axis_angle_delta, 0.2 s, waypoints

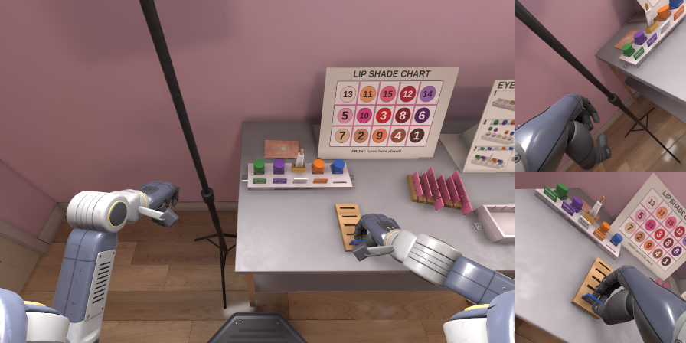R 346 -282 39, 0 0 -100, 100 2 0, 0, tips 15 39 124, 24 54 125, 6 54 125, -10 40 61, -21 40 55. L 402 227 97, 0 0 -100, -98 20 0, 11, tips 17 -29 107, 17 -65 108, 6 -43 74, -10 -40 66, -22 -39 59. Base. Head 0 53. Camera 106 -1 663, 61 0 -80, 0 -100 0

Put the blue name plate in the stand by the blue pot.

right position: 0.0 0.0 0.0; gripper: 0.0; thumb: 0.2 2.0 -0.8; index: -0.2 -0.9 -0.4; middle: 0.0 -1.0 -0.5; ring: 0.0 0.0 -0.2; little: 0.0 0.0 -0.2
left position: 0.0 0.0 0.0; rotation: -0.33 -0.28 -0.90 0.1; gripper: 1.0; thumb: 0.0 0.0 0.0; index: 0.0 0.0 0.0; middle: 0.0 0.0 0.0; ring: 0.0 0.0 0.0; little: 0.0 0.0 0.0
base: 0.0 0.0 0.0
